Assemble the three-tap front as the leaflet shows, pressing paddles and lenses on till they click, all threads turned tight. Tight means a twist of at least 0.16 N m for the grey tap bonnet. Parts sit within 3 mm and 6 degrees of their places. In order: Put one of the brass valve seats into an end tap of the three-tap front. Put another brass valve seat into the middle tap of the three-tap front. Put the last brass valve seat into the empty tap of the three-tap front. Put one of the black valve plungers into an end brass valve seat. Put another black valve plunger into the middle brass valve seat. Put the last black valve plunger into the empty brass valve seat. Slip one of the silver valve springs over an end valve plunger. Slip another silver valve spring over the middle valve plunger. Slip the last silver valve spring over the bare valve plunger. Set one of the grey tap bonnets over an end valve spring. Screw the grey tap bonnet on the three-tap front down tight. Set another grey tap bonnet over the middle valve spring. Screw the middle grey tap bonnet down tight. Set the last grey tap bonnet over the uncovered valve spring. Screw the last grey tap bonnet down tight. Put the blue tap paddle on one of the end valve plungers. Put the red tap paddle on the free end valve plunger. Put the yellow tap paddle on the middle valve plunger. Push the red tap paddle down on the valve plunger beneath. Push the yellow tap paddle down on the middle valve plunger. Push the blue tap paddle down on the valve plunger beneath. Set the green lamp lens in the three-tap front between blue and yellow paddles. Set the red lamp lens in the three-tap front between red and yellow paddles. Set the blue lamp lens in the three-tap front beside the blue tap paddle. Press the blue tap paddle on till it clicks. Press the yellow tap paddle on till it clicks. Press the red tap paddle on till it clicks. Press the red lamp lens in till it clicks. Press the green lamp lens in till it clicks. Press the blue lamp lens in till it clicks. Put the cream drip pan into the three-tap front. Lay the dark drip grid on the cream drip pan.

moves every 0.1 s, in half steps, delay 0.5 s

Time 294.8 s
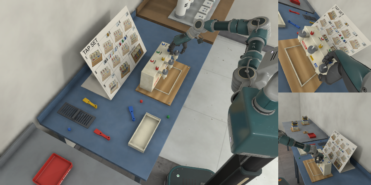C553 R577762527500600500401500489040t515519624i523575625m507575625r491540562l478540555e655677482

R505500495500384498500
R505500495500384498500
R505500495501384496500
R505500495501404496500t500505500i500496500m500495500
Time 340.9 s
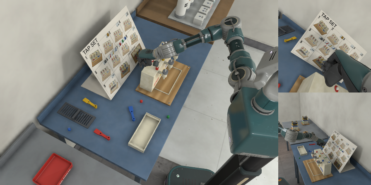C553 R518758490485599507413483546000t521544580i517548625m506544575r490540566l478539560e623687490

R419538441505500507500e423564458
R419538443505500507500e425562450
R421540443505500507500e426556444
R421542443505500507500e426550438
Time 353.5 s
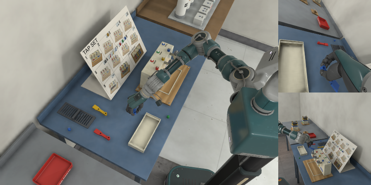C553 R512781431500600499404499471009t515534624i523558625m506558625r489542556l478542551e597702485

R539440572500550498500
R543454580500552498500
R546468586502552500500
R547478591502552500500
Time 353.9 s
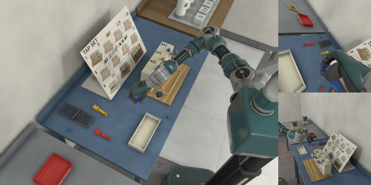C553 R515762437500600499400500500008t515535624i523557625m506558625r490543556l478542551e603697488

R549488591500552498500
R549496591500552498500
R549502591502552500500
R549506591502552500500
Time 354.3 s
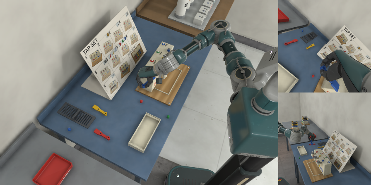C553 R524749455500600499409500542008t515535624i523558625m506558625r490543556l478542551e618688490

R549506591500552498500
R549506593500550498500e530492496
R549506591500550500500e530494496
R551504592502548500500e524492495
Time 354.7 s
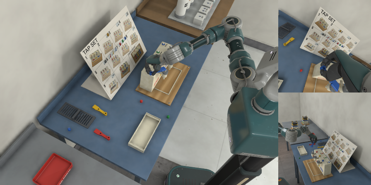C553 R534747475499600499432500573008t515535624i523558625m506558625r490543556l478542551e628682490

R549506591502546498500e517492498
R549508591500544498500e511498498
R547506591500544500500
R549506591502540500500
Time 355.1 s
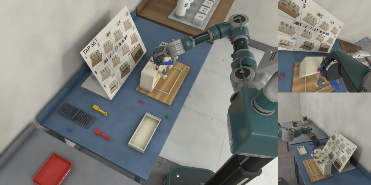C553 R543748492500600499459500591008t515535624i523558625m506558625r490543556l478542551e633680489

R545508582502532498500
R538508568502524498500
R526506547502514500500t502516495i499490496
R516504528
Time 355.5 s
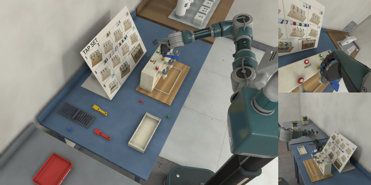C553 R555750515499600499496501600008t515535624i523557625m506558625r490543556l478542551e637679488

R510502510500500500500
R504500501
hold
hold
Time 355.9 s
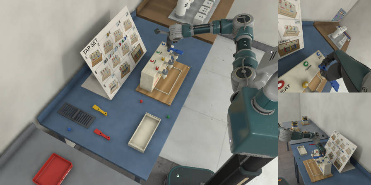C553 R564752532500600500518500598008t515535624i523557625m506558625r490543556l478542551e637679488

hold
hold
R499502496505500497500
R497506493505500495500
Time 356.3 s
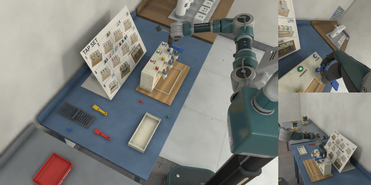C553 R565753534499600500519500598008t515534624i524556625m506558625r490543556l478542551e638678488

R497508493505500495500
R501508496
R502506498
hold
R500500498
R500500498
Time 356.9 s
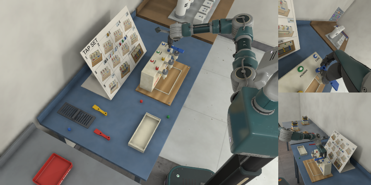C553 R565753534501600502519498598008t515534624i524556625m506558625r490543556l478542551e636679488

R498500498
R501500496
Rt503516494m499492496
R503500495
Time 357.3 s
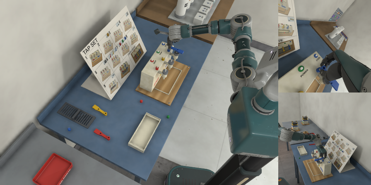C553 R565755534502600503519496598008t515534624i524556625m506558625r490543556l478542551e635679488

hold
R505500497
hold
hold
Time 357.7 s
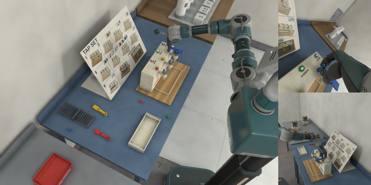C553 R564755534502600503519496598008t515534624i524556625m506558625r490543556l478542551e635680488

R502498498
R502500500
R500500500
R498500498
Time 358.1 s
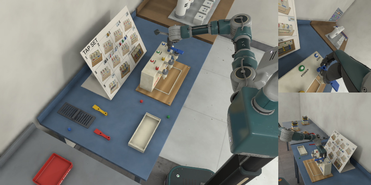C553 R565756534502600503519496598008t516535624i525557625m505558625r490543556l478542551e635679488

hold
R499498496
R501498494
hold
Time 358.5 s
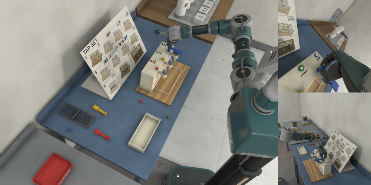C553 R565756534502600503519496598008t516534624i525556625m505558625r490543556l478542551e635679488

R503500497
R503500497
R505500497
R504500499
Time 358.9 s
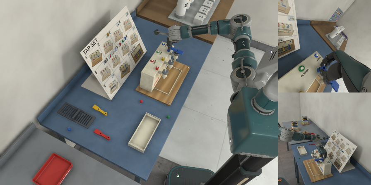C553 R564756534502600503519496598008t516534624i524556625m505558625r490543556l478542551e635680488

R502500498
R500500498
hold
hold
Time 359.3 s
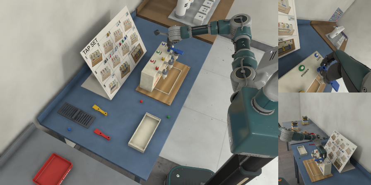C553 R564756534502600503519496598008t516535624i525557625m505558625r490543556l478542551e635680488

hold
R501502496t502516495i497490496
R501506496
R500506498
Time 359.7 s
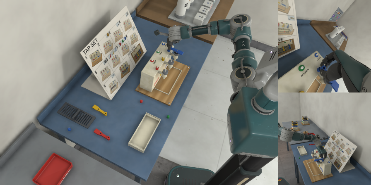C553 R565757534502600503519496598008t516535624i525556625m505558625r490543556l478542551e635680488

R500506498t501512496i498492497m500495497
Rt501504499i500497499m500498499
Rt500499500i500501500m500501500
Rm500501500
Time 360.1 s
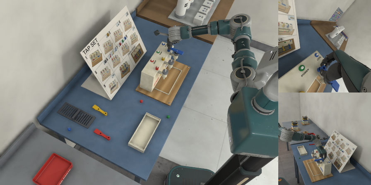C553 R565757534502600503519496598008t515534624i524557625m505558625r490543556l478542551e635680488

Rt500499500i500502500m500502500
Rt500498500i500502500m500502500
Rt500494500i500507500m500506500r500499501l500499501
Ri500507500m500506500r500500503
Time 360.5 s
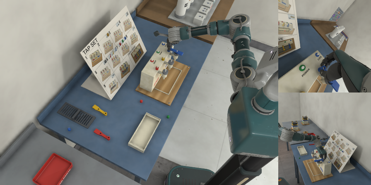C553 R564758534502600503519496598010t515533624i524557625m505558625r490543556l478542551e634680489

R503498497t500497500m501504500r500499504l501498505
Rl501499503
Rr500497504l501499506
Rr500498504
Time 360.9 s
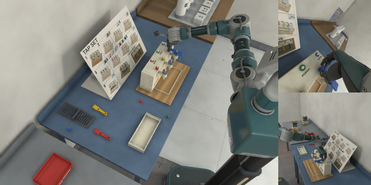C553 R564758534502600503519496598014t515531624i524560625m505561625r490543556l478542551e634680489

Rl501499504
Rr500500502l500500502
Rr500500502
R500496498t500497500i500503500m500504500
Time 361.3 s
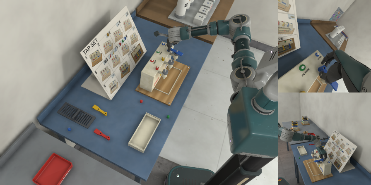C553 R565758534502600503519496598024t515527624i524566625m506566625r490541561l478540555e634680489

R501482496
R497466493500498500500t500498500
R492446482500488500500
R485432468500476500500
R470438444500462500500
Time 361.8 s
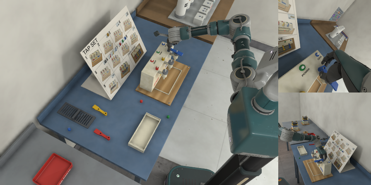C553 R565758534502600503519496598025t515526624i524567625m506567625r490540565l478539560e634680489

R456454424500454500500
R444478411498450502500
R443498409498448502500
R443514407498446500500
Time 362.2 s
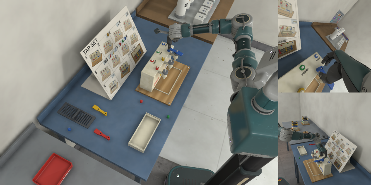C553 R562748531502600503510496599030t515524624i524569625m506570625r490540566l478539560e638678488

R445524408500444500500
R447530410500444502500
R448532412498442502500
R450532415498442502500
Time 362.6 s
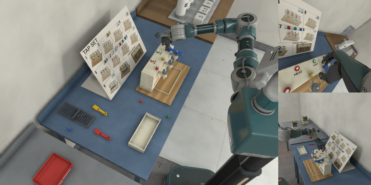C553 R553742516501600503480497598030t515524624i524569625m506570625r490540566l478539560e640677487

R450534415498442500500
R450534415498442500500
R451534419498442500500
R453534420500442502500
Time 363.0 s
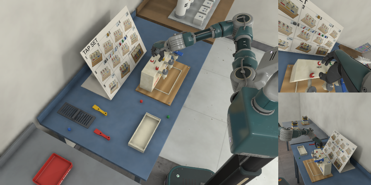C553 R541748497500600503442497582030t515524624i524569625m506570625r490540566l478539560e636678488

R453534420500442502500
R453534420498444500500
R453532420498442500500
R451532419500442500500e437526496
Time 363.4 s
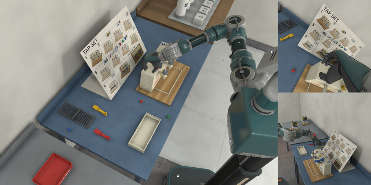C553 R528756478499600502411499545030t515524624i524569625m506570625r490540566l478539560e627683490

R451532419500442500500e430528490
R449530419500442502500e425532485
R453536418498442500500e424534481
R449534417500442500500e417532475
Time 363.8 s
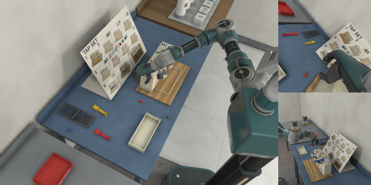C553 R518763461499600501400499504030t515524624i524569625m506570625r490540566l478539560e616691490

R448536414500442500500
R448536412500442500500
R450536413500444500500
R448536412500444502500
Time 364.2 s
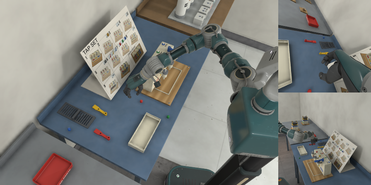C553 R508770446499600500405499468030t515524624i524569625m506570625r490540566l478539560e604695488

R448538412502446502500
R448540412502450500500
R450538415500454500500
R456536424500462500500
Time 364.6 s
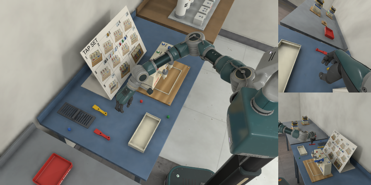C553 R495779426500600499430500428030t515524624i524569625m506570625r490540566l478539560e580706478

R463532436502472502500e441520415
R475524455502486502500
R485516474
R496508491
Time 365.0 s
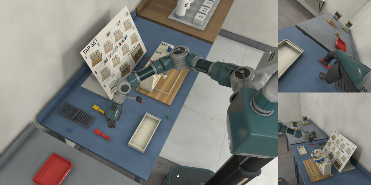C553 R485787411501600500457500410030t515524624i524569625m506570625r490540566l478539560e566713465

hold
hold
hold
hold
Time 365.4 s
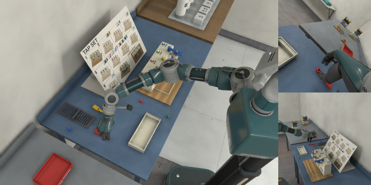C553 R477793399500600500473500404030t515524624i524569625m506570625r490540566l478539560e553719447

hold
R502510498
R502520500500498500500
R504526501
R504526499
R504526499
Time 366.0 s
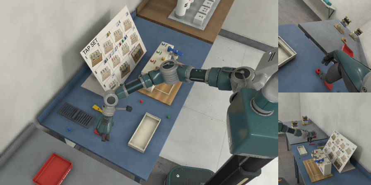C553 R477794398500600500473500404030t515524624i524569625m506570625r490540566l478539560e553719446

R502524498
R502520498
R503514497
R502506498
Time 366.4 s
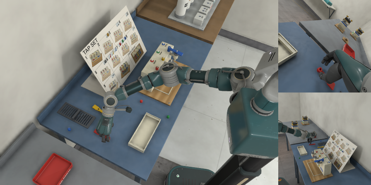C553 R477799399500600500474500403030t515524624i524569625m506570625r490540566l478539560e553722444

hold
hold
Rt500505500i500495500m500496500
hold
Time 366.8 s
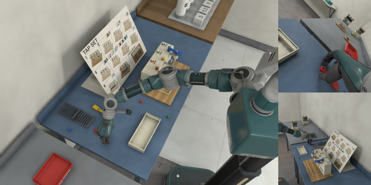C553 R477803399500600500474500403030t515524624i524569625m506570625r490540566l478539560e553724441

Rt500505500i500495500m500496500
Rt500504500i500495500m500496500
Rt500504500i500495500m500496500
Rt500504500i499495500m500496500
Rt500504500i499495500m500496500
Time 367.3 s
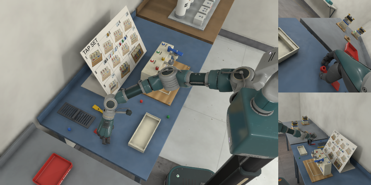C553 R477804399500600500474500403023t515528624i524565625m506567625r490540566l478539560e553724441

Rt500504500i500495500m500496500
Rt500503499i500499499m500499499
Rt501510497i499496498m500497498r500501499l501500498
Rt502517494i498494497m500494497r500500497
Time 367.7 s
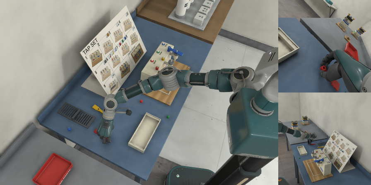C553 R477804399500600500474500403013t515533624i524560625m506562625r490540566l478539560e553724441

Rt502518493i498492497m499492497l501500497
Rt502517494i498491497r500500497
Rm499491497r500500497l501500498
Rr500500497l501501498
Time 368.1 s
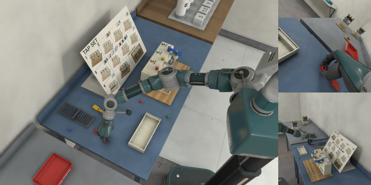C553 R477804399500600500474500403011t515533625i524558625m506561625r490540566l478539560e553724441

Rr500500497l500500498
Rr500501497l500500498
R502492498
R502482500t501516494r500501498l500501498
